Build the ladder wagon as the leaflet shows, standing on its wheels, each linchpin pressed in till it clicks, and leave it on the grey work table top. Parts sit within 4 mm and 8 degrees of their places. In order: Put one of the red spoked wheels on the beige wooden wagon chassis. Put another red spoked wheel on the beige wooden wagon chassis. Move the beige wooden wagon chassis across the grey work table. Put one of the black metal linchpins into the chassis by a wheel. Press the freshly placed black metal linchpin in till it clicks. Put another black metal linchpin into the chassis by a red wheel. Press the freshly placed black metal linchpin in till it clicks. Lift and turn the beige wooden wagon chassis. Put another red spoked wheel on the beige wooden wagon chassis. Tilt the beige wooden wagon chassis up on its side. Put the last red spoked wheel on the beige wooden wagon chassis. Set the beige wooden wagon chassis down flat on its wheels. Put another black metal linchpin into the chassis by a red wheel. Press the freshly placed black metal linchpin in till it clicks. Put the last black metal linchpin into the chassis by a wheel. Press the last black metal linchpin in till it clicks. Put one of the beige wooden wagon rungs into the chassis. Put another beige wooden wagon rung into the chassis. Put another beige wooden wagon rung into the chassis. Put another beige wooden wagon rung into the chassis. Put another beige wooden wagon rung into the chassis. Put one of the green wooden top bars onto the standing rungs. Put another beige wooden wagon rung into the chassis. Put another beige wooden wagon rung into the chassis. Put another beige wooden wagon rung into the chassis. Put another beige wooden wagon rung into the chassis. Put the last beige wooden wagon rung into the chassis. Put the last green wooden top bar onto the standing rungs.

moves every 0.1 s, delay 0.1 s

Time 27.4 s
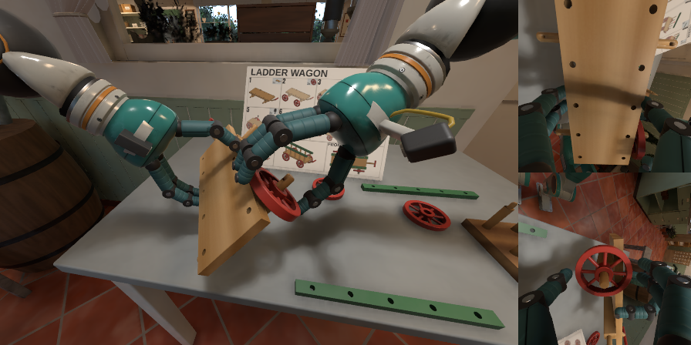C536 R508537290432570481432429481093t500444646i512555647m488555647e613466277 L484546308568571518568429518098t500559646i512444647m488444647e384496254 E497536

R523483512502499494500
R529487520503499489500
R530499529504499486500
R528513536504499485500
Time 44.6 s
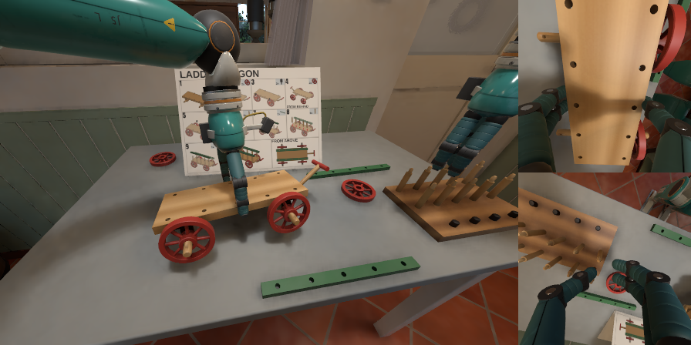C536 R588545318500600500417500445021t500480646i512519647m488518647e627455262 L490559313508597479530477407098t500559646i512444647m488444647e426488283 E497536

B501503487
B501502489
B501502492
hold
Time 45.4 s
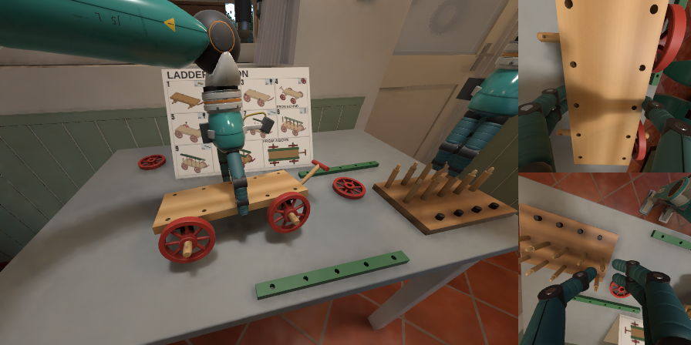C536 R588545318500600500417500445021t500480646i512519647m488518647e627455261 L490559313508597479530478407098t500559646i512444647m488444647e426488283 E497536

B500501495
B501501494
B501501494
B501502494
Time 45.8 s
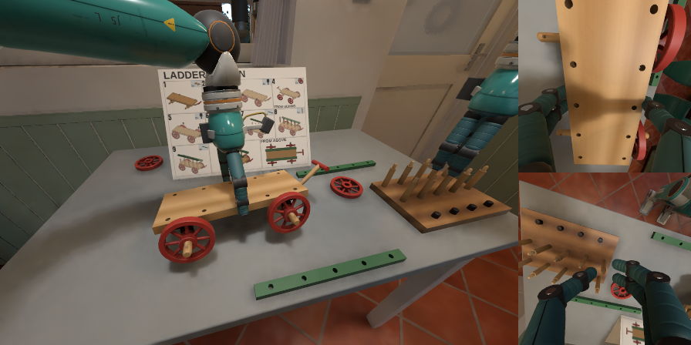C536 R588545318500600500417500445021t500480646i512519647m488518647e627455261 L490559313508597479530478407098t500559646i512444647m488444647e426488283 E497536

B500502493
B500502492
B501502492
B501502492
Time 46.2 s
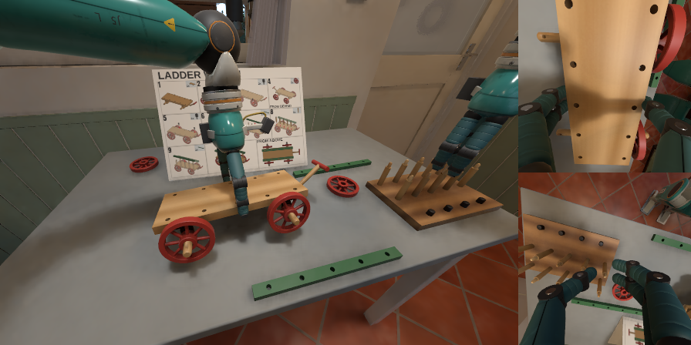C536 R588545318500600500417500445021t500480646i512519647m488518647e627455261 L490559313508597479530478407098t500559646i512444647m488444647e426488283 E497536

B501502491
B501502491
B500502492
B500502493
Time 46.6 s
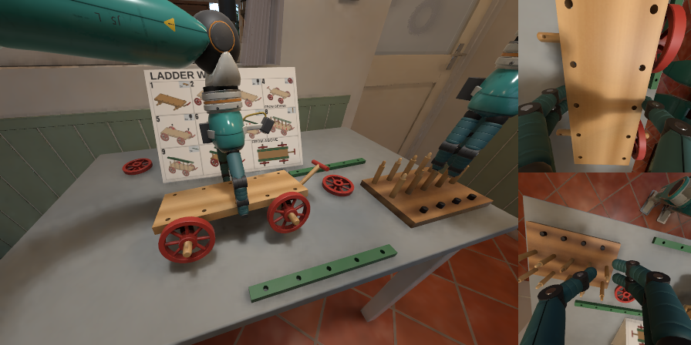C536 R588545318500600500417500445021t500480646i512519647m488518647e627455261 L490559313508597479530478407098t500559646i512444647m488444647e426488283 E497536

B501502493
B501501493
B500501494
B500501495
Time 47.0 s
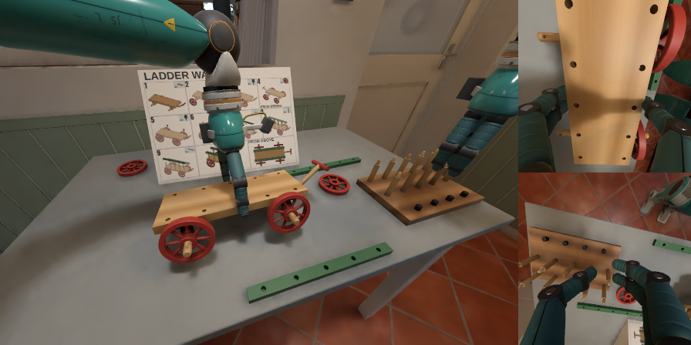C536 R588545318500600500417500445021t500480646i512519647m488518647e627455261 L490559313508597479530477407098t500559646i512444647m488444647e426488283 E497536

B501501496
B501501496
hold
hold
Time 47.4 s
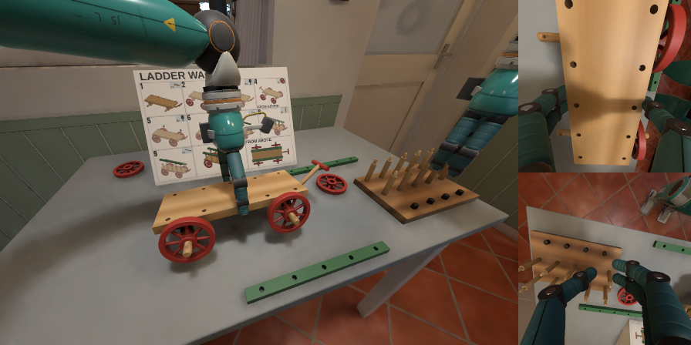C536 R588545318500600500417500445021t500480646i512519647m488518647e627455261 L490559313508597479530477407098t500559646i512444647m488444647e426488283 E497536

hold
hold
hold
L499504500
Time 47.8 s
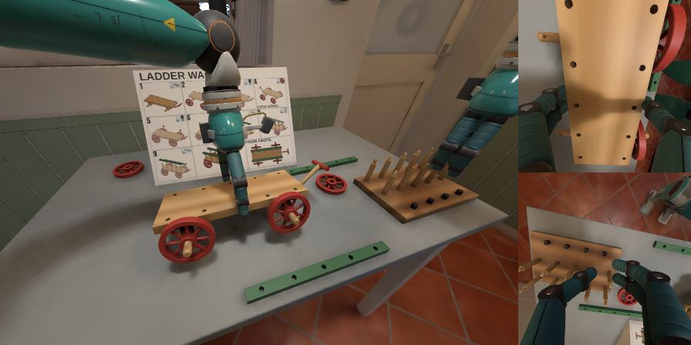C536 R588545318500600500417500445021t500480646i512519647m488518647e627455261 L490559313508597479530478407098t500559646i512444647m488444647e426488283 E497536

L499509500
L499511500
L500509501500501501500
L500505500
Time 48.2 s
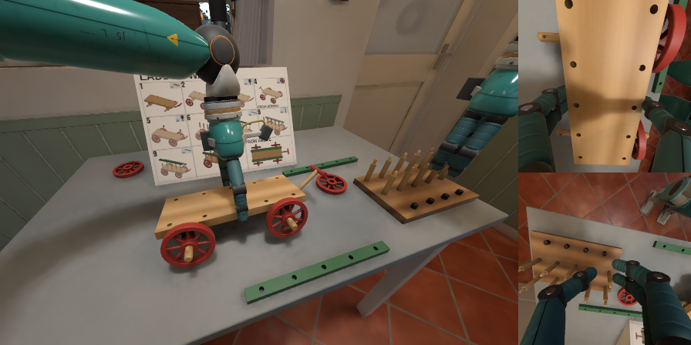C536 R588545318500600500417500445021t500480646i512519647m488518647e627455261 L490563313507597479530478407098t500559646i512444647m488444647e426490283 E497536

hold
hold
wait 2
L500500500
L500502500
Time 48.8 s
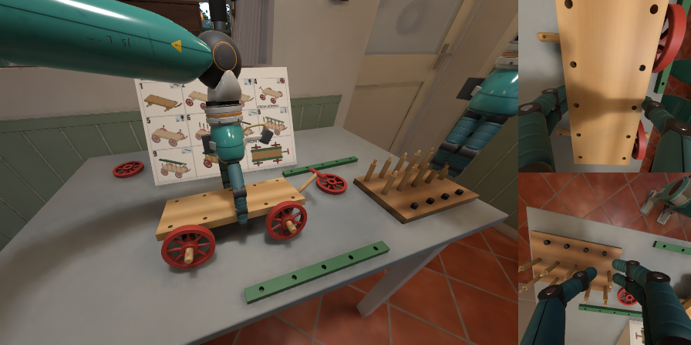C536 R588545318500600500417500445021t500480646i512519647m488518647e627455261 L490564313507598479529478407098t500559646i512444647m488444647e427490283 E497536

L500504500
L500504500
L500503500
L500503500
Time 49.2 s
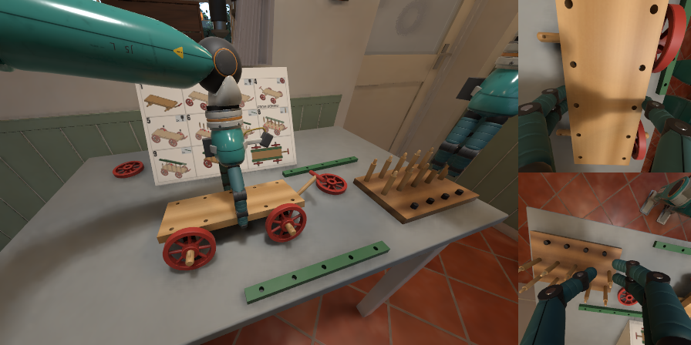C536 R588545318500600500417500445021t500480646i512519647m488518647e627455261 L490566313507597479529478407098t500559646i512444647m488444647e428491283 E497536

L500503500
L500504500
L500499500
Li500521500m500521500
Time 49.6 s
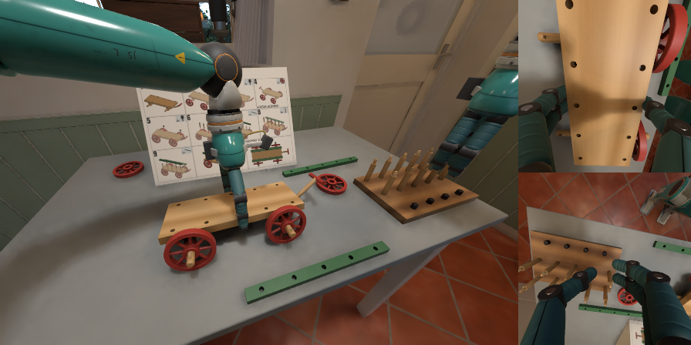C536 R588545318500600500417500445021t500480646i512519647m488518647e627455261 L490568313507598479529478407098t500560646i512445647m488445647e428492283 E497536

hold
hold
hold
hold
L500500500t500483501i500514501m500513501
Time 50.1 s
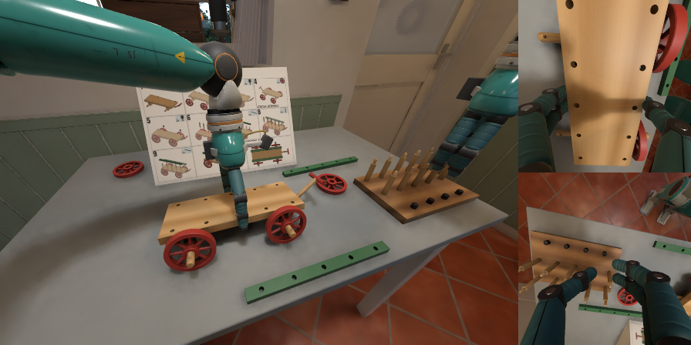C536 R588545318500600500417500445021t500480646i512519647m488518647e627455261 L490567313507597479529478407098t500560646i512445647m488445647e428492283 E497536

Lt500496500i500503500m500503500
Lt500501500i500499500m500499500
Lt500502500i500498500m500498500
Lt500503500i500497500m500497500
Lt500504500i500495500m500495500
Lt500507500i500491500m500491500
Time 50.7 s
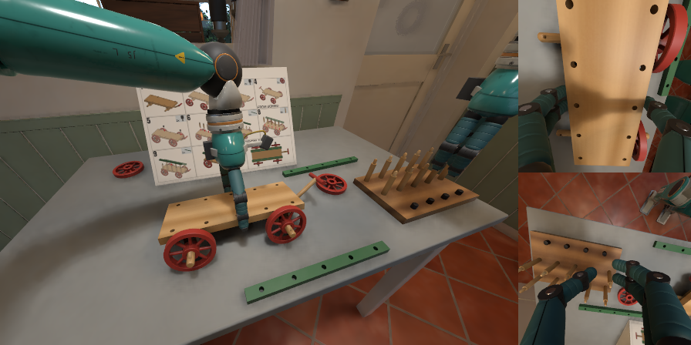C536 R588545318500600500417500445021t500480646i512519647m488518647e627455261 L490567313507598479529478407104t500563645i512442647m488442647e428492283 E497536

Lt500504500
hold
hold
hold
hold
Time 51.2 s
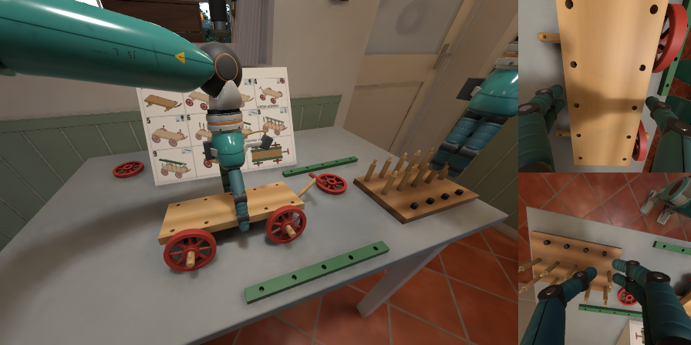C536 R588545318500600500417500445021t500480646i512519647m488518647e627455261 L490567313507597479529478407119t500569645i512433647m488433647e428492283 E497536

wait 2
R500510502i500499500 L499490502
R500522504 L497479505500499500500t500501500i500498500m500498500
R500533506 L490471506501497501500
R500538506500501500500 L482470503502496501500
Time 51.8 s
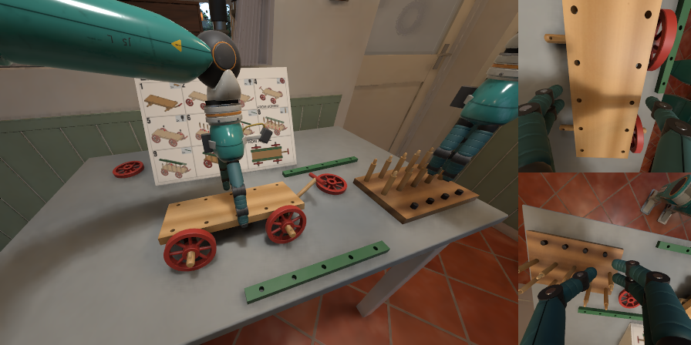C536 R588549319500600500417500445021t500480646i512518646m488518647e626457263 L489563314507598479530478407120t500569645i512432647m488432647e427489283 E497536

R500533504 L468478500503495502500
R500524502 L456489496504495502500
R500512500 L451493495504495502500
R500503500 L451493495503495501500
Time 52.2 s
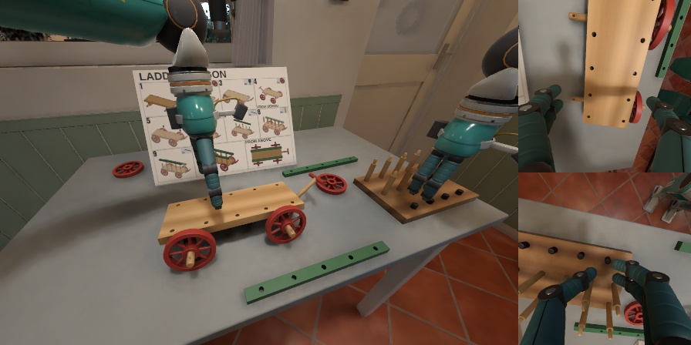C536 R588564320500600499416500446021t500480646i512518646m488518647e623465267 L476553314505599484537484409122t500570645i512431646m488431647e413483280 E497536

R500500500 L452493495503495501500
L451494494503495502500
L451494494503494502500
L451494495503494502500
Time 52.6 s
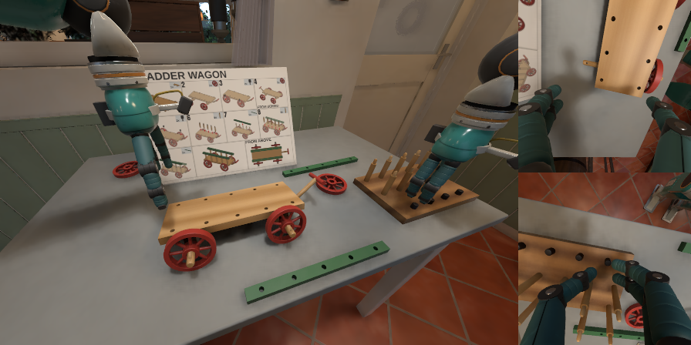C536 R588564320500600500416500446021t500480646i512518646m488518647e623465267 L454550312504599490544489411122t500570645i512431647m488431647e395478271 E497536

L451493495503495502500
L452493495503495502500
L453494495503495502500
L456494495503495502500
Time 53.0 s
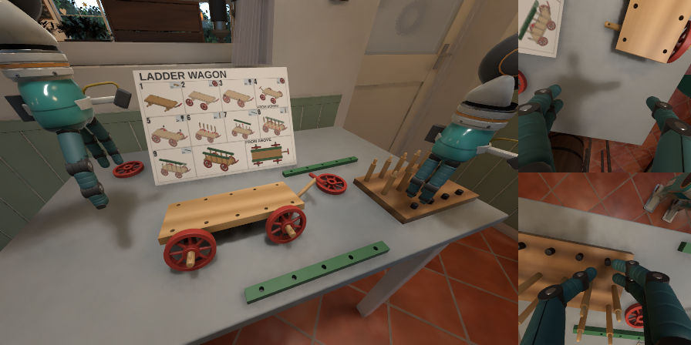C536 R588564320500600500416500446021t500480646i512518646m488518647e623465267 L432547310502600496552495415122t500570645i512431647m488431647e382473259 E497536

L465495496503496501500
L475497497502497501500
L487499499
L496499500
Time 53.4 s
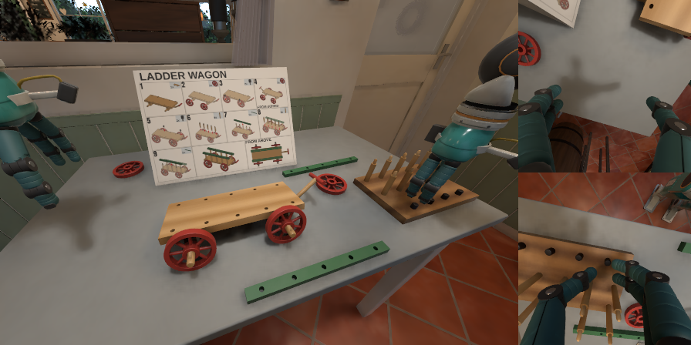C536 R588564320500600500416500446021t500480646i512518646m488518647e623465267 L417545308500600500557500418122t500570645i512431647m488431647e375469249 E497536

hold
hold
R497507500
R494514500501499500500
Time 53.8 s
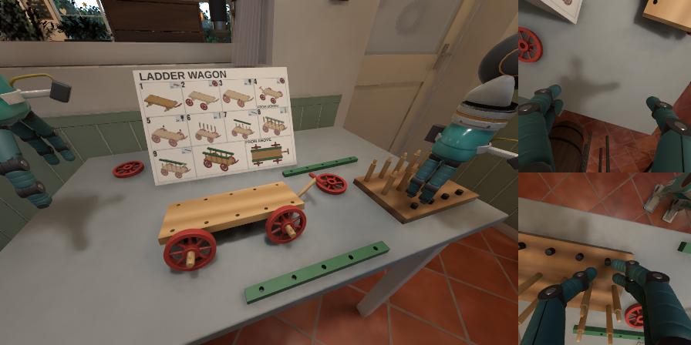C536 R588565321500600500416500446021t500480646i512518646m488518647e623465267 L416545308500600500557500418122t500570645i512431647m488431647e374469248 E497536

R496517500
R499514500t500505500i500496500m500496500
R500509500t500506500i500495500m500495500
Rt500506500i500495500m500495500
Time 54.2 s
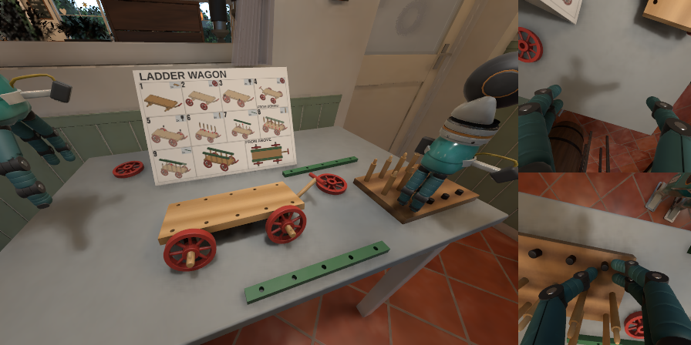C536 R587571320500600500417500445017t500483646i512516647m488517647e621469269 L416545308500600500557500418122t500570645i512431647m488431647e374469248 E497536

Rt500506500i500495500m500495500
Rt500506500i500495500m500495500
Rt500506500i500495500m500495500
R499502499t500501500i500500499m500494500
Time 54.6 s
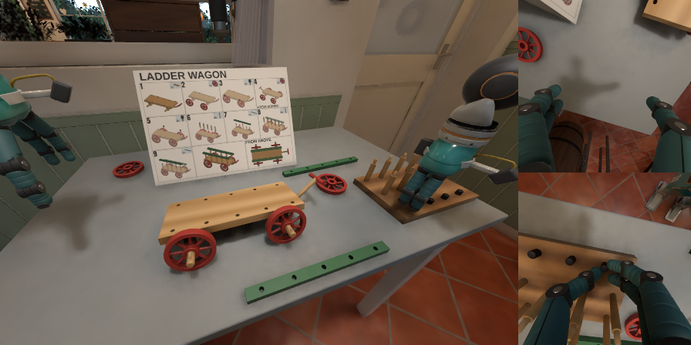C536 R587571321500600501417501445006t500488646i512512647m488511647e621469269 L416545308500600500557500418122t500570645i512431647m488431647e374469248 E497536

Rt500500499i500500499m500494500
Rt500506498i500495499m500498499
Rt500512495i500490497m500495497
Rt500518492i500486495m500492495
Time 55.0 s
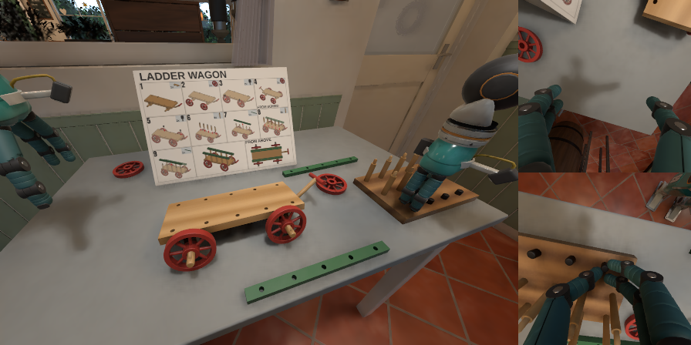C536 R587571321500600501417501445002t500490646i512511647m488506646e621469269 L416545308500600500557500418122t500570645i512431647m488431647e374469248 E497536

R500500500t500517492i500485494m500492496
R500490500500498501500
R498479499499495500500t500515493
R488474497499486499500t500514493i500483492e499483500
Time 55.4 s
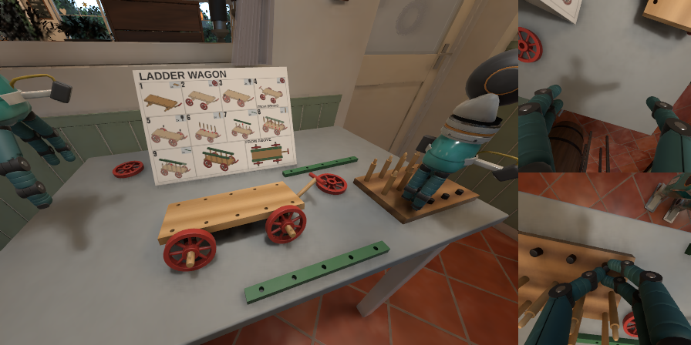C536 R587568320500600500418500443000t500493645i512512648m488501643e622468269 L416545308500600500557500418122t500570645i512431647m488431647e374469248 E497536

R476476493498476499500
R464483488497471500500 L500501500
R454492485497471500500
R451495484498471499500
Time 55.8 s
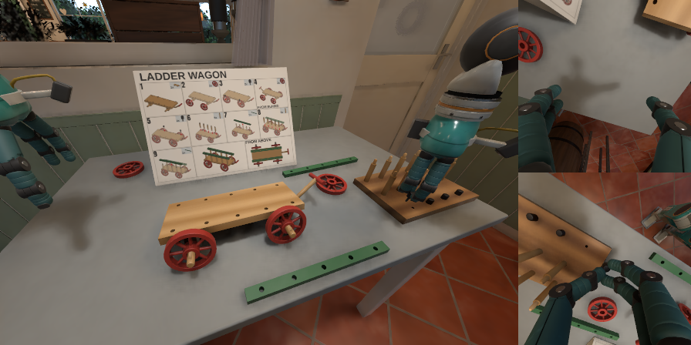C536 R574560316501600497443498418000t500493645i512512647m488501644e620463270 L416545308500600500557500418122t500570645i512431647m488431647e374469248 E497536

R450494484498470499500
R450494484497470500500e474499521
R450495484497471500500e470499522
R450495484496471500500
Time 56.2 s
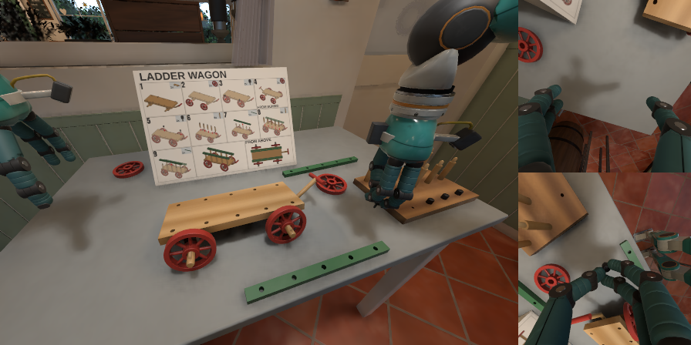C536 R552557309504600495486496401000t500493645i512512647m488501644e611463279 L416545308500600500558500418122t500570645i512431647m488431647e374469248 E497536

R451495484496471501500
R450495484496471502500t500513494i500482492
R450495484496471502500
R451495484497471501500
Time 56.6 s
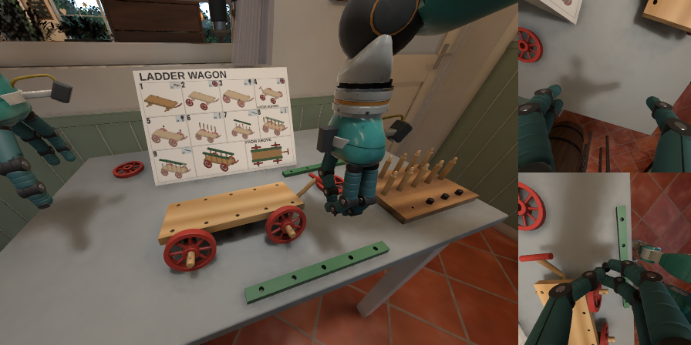C536 R531555301506599491530490405000t500493645i512512647m488501644e596465287 L416545308500600500557500418122t500570645i512431647m488431647e374469248 E497536

R450494484497471501500e456501514
R451495484496471502500e455501511
R451495484496471502500
R451494484496471503500
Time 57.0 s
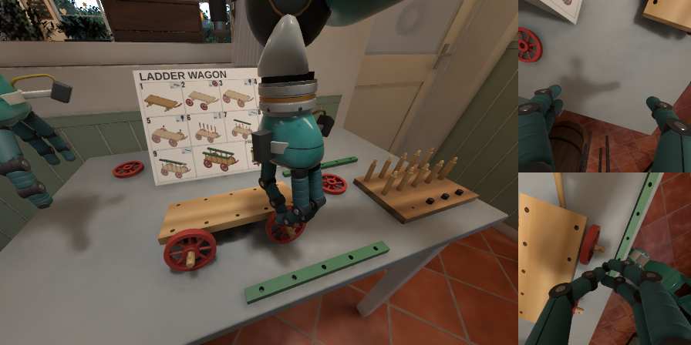C536 R509553294508599489569486429000t500493645i512512647m488501643e576466293 L416545308500600500557500418122t500570645i512431647m488431647e374469248 E497536

R450494484495471503500
R451495484495471503500
R452496484496471503500
R457501486496472503500
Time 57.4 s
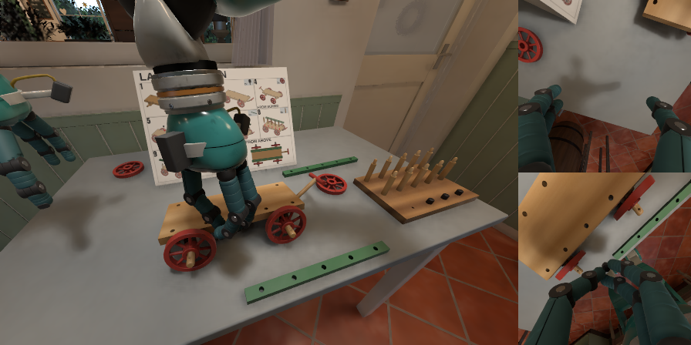C536 R487550286510598485593485467000t500493645i512512647m488501643e556469294 L416545308500600500557500418122t500570645i512431647m488431647e374469248 E497536

R465507489496473503500
R478514493496478503500
R490517497498484502500
R498512500499492501500
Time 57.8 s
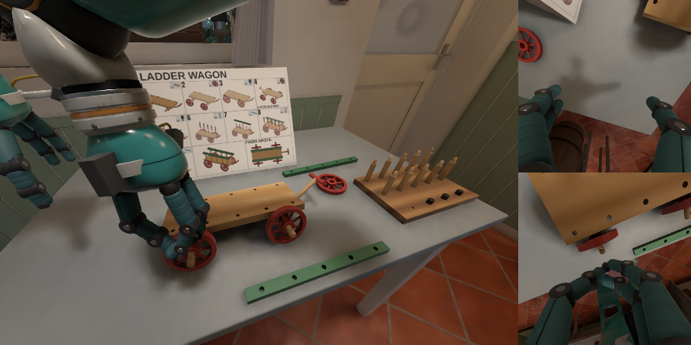C536 R474554282513598483599488504000t500493645i512512647m488501643e540474291 L416545308500600500557500418122t500570645i512431647m488431647e374469248 E497536

R500504500t500512494i500481491
hold
hold
hold
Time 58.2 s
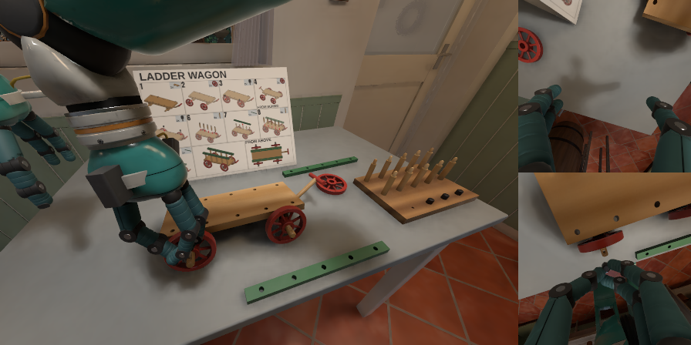C536 R474556282513598483599488508000t500493645i512512647m488501643e538476291 L416545308500600500557500418122t500570645i512431647m488431647e374469248 E497536

R500501502501499500500
R500503504502499499500
R499503504502499498500
R499503504502499498500
R499503503
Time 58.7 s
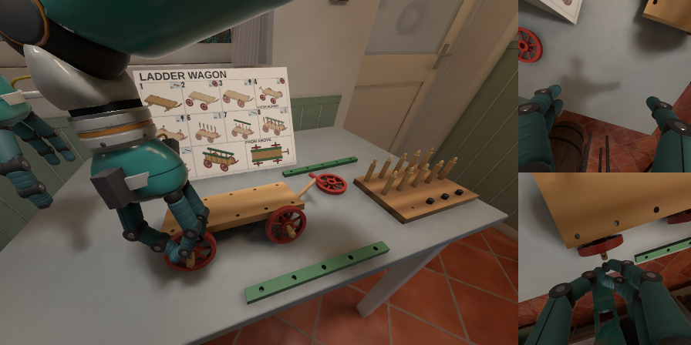C536 R474557283515598486599487509000t500493645i512512647m488501643e537476290 L416545308500600500558500418122t500570645i512431647m488431647e374469248 E497536

R500503503501499499500
R500504503502499499500
R500504502
R500504501
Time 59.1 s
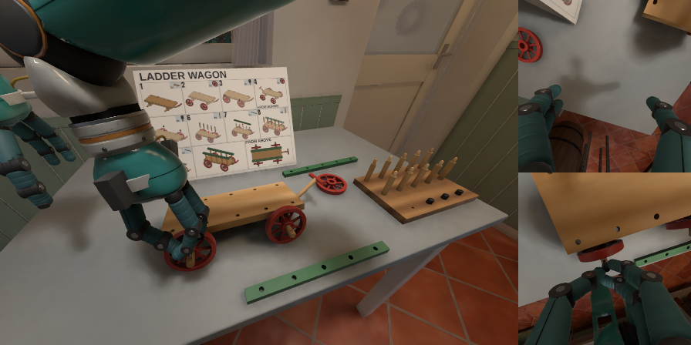C536 R474559285517598488598485510000t500493645i512512647m488501643e535476289 L416545308500600500558500418122t500570645i512431647m488431647e374469248 E497536

R500503500500500499500
R500502499
R500502499
R500502500
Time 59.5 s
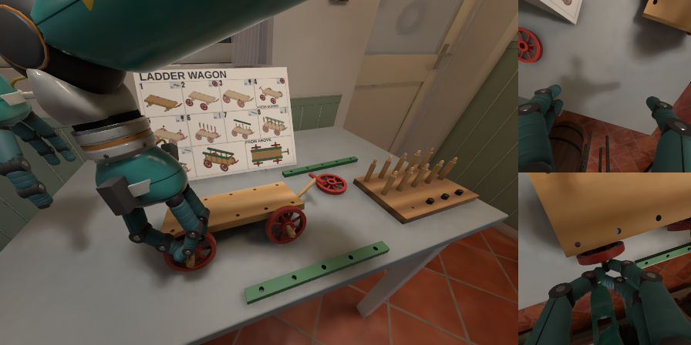C536 R474560285518598489598484510000t500493645i512512647m488501643e535477289 L416545308500600500557500418122t500570645i512431647m488431647e374469248 E497536

R500502500
R500503499
R500505499
R501506499
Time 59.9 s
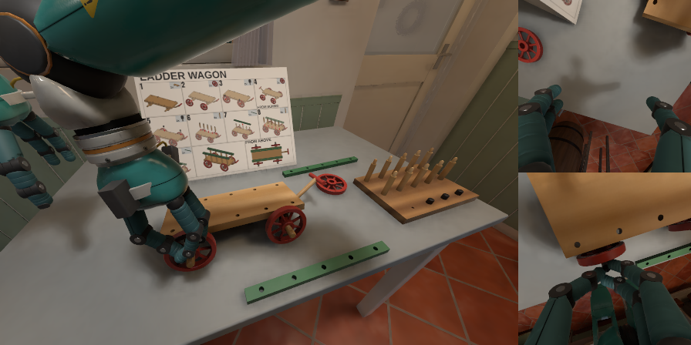C536 R474561285517598489598484510000t500493645i512512647m488501643e535478289 L416545308500600500557500418122t500570645i512431647m488431647e374469248 E497536

R500499500
R500497500t500511495i500480491
hold
hold
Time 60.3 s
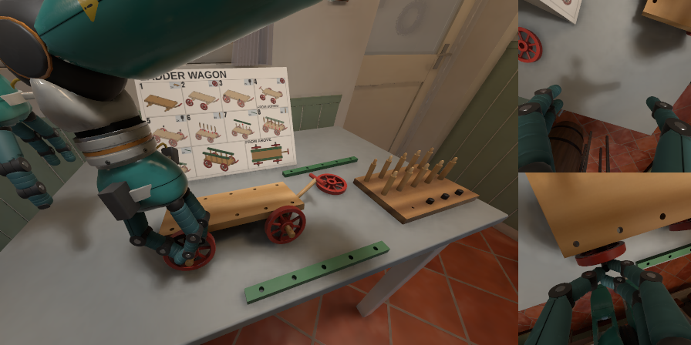C536 R474561285517598489598484510000t500492645i512512647m488501643e535478289 L416545308500600500557500418122t500570645i512431647m488431647e374469248 E497536

hold
hold
hold
R500501500
R501502500
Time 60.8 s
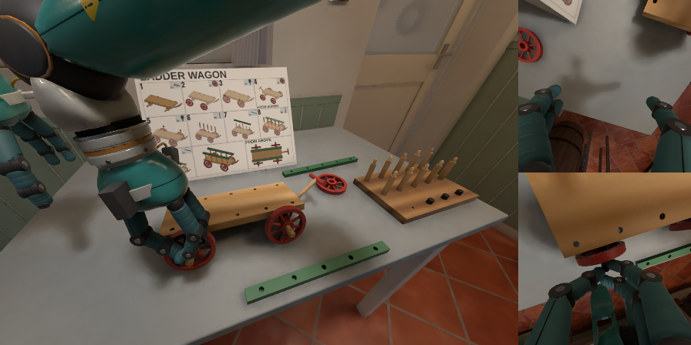C536 R474561285517598489598484510000t500492645i512512647m488500643e535478289 L416545308500600500557500418122t500570645i512431647m488431647e374469248 E497536

R501503499
R500503499
R500504499
hold
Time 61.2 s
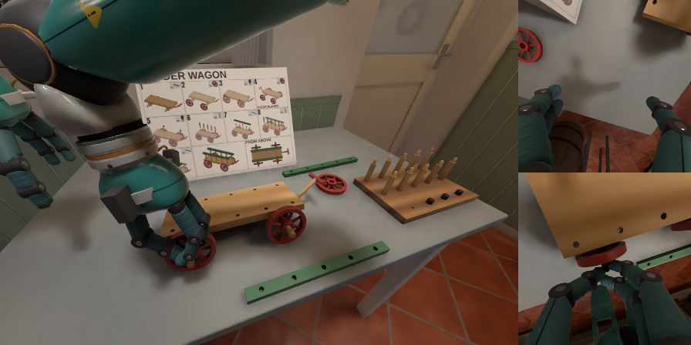C536 R474562284517598489598484510000t500492645i512512647m488500643e535478289 L416545308500600500557500418122t500570645i512431647m488431647e374469248 E497536

hold
hold
Rt500507497i500489495m500498499
Rt500501500i500499500m500499500
R501501500t500499500i500501500m500501500
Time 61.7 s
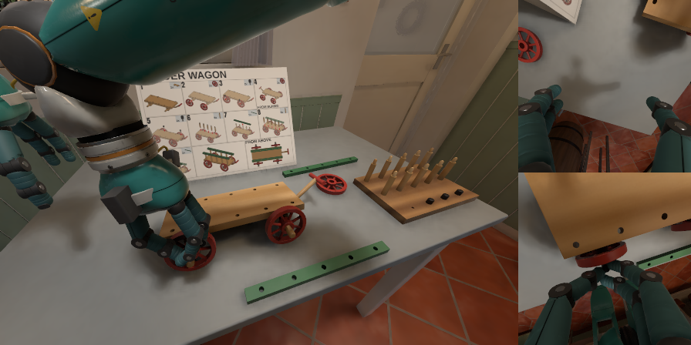C536 R474562284517598489598484510000t500492645i512512647m488500643e534479289 L416545308500600500557500418122t500570645i512431647m488431647e374469248 E497536

Rt500497500i500502500m500503500
Rt500496500i500503500m500504500
Rt500492500i500506499m500510501
Rt500491500i500507499m500512502
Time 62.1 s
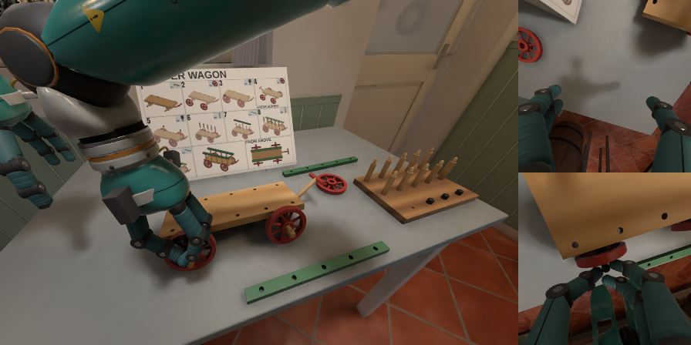C536 R474562284517598489598484510004t500488646i512515647m488504644e535479289 L416545308500600500558500418122t500570645i512431647m488431647e374469248 E497536

Ri500502499m500511502
R499495501t500497500m500508502
R499487502
R498486501498497503500i500499500
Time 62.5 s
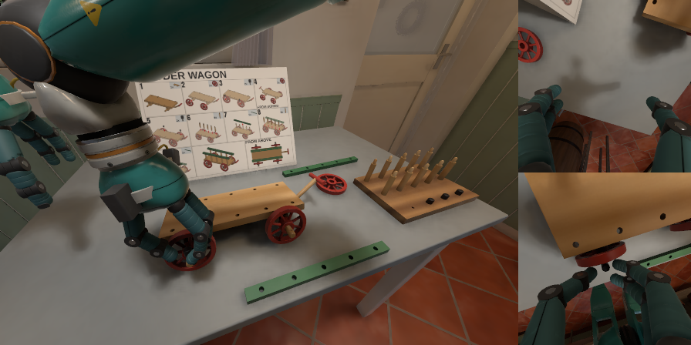C536 R474561285517598489598484510020t500481646i512519646m488516646e535478289 L416545308500600500557500418122t500570645i512431647m488431647e374469248 E497536

R496491498496493507500
R496497495494491508500m500501500
R496499495494491508500
R497500496496493506500
